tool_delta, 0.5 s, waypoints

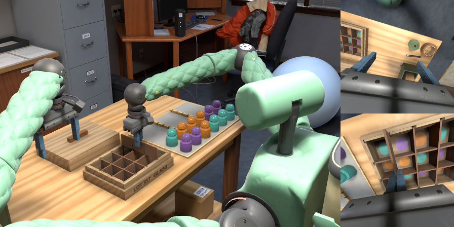R -138 780 1351, 0 100 0, -61 0 -79, 3. L -322 558 966, 0 100 0, -58 0 -81, 110. Base. Camera 883, -1 43 90, 100 2 0

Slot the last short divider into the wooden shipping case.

R501500527500500500497 L501500500 B500500500
